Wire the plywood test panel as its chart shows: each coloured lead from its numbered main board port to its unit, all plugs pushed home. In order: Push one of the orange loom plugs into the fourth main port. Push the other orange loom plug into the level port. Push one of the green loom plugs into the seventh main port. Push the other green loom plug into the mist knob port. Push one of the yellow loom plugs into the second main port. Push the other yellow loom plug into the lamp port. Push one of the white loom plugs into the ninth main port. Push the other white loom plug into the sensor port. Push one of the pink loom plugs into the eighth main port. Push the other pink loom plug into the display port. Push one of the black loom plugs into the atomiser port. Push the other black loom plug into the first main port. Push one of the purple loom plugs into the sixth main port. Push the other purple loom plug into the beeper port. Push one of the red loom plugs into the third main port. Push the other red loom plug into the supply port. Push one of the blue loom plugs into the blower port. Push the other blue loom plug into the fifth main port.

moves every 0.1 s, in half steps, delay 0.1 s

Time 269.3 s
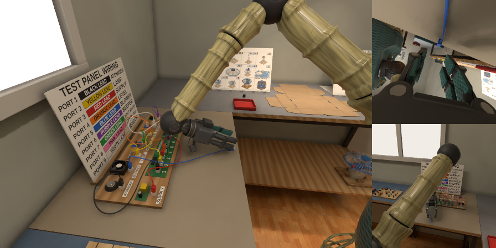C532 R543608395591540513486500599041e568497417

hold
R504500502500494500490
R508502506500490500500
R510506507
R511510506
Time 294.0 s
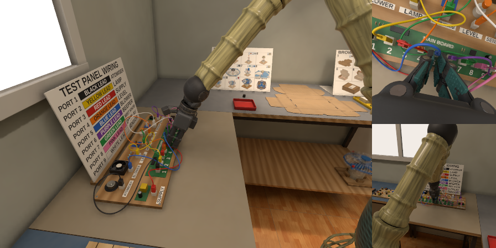C532 R490610397462593504513501599013e593470409

R500500500
R503496499
R513480498
R528462494
R549454492
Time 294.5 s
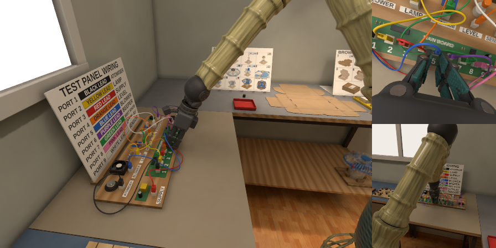C532 R491609396462593504513501599018e595469409

R567454493e575466508
R583462501501500498500
R591470512500500496500
R584480522
R569486527502500496540
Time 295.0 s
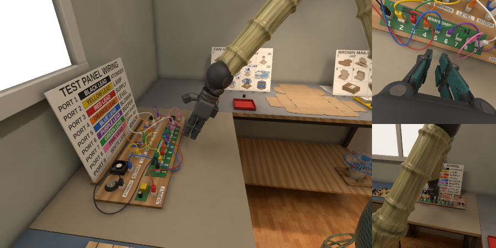C532 R510598397463593504513501599018e615461411

R553490524502500496540
R540492519502500496540e542500522
R521496511501500498540e525504518
R506500506500500500540e508502506
R500502500501500498540e499500502
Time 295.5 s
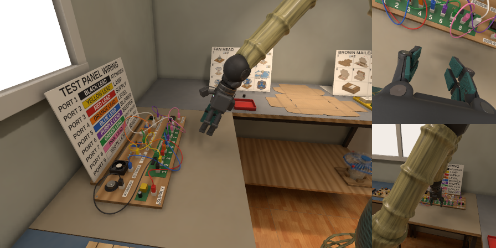C532 R523595402464593505513500599073e629459415

Re498500499
hold
hold
hold
hold
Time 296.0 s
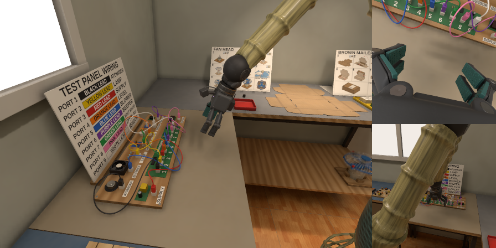C532 R523596402465593505513499599112e629459415

hold
hold
hold
hold
hold
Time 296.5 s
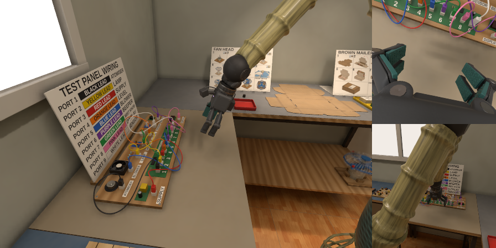C532 R523596402465593505513499599112e629459415

done
